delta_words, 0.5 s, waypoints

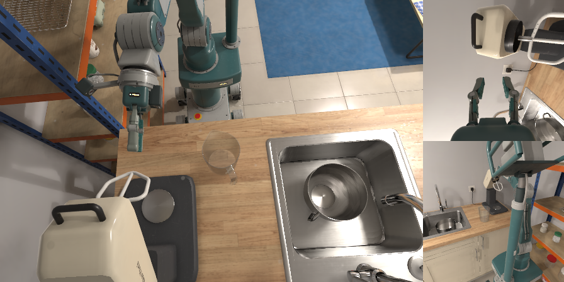R -160 394 142, -5 29 -96, -18 94 29, 32. Base. Camera 1775, -6 93 35, 100 7 0

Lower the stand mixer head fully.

R left 66 up 39 near 72 tipnear 6 cw 8 tipright 8 B500500500
